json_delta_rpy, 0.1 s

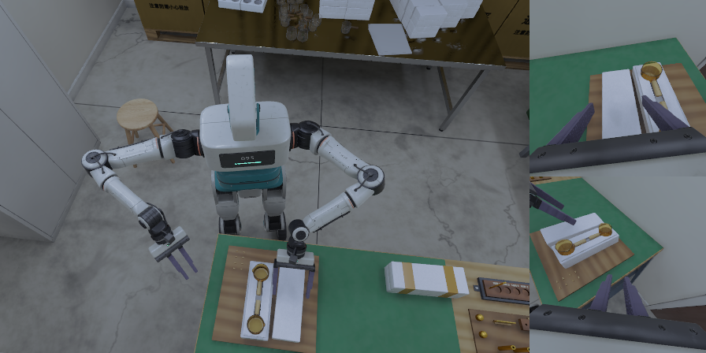R 492 -241 172, 53 37 -76, 57 -82 0, 27. L 585 123 120, 63 -13 -77, -20 -98 0, 111. Base. Camera 816 -1 1359, -51 5 -86, 9 100 0

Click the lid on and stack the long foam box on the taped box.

{"left": {"position": {"x": 0.4, "y": -0.1, "z": -1.7}}}
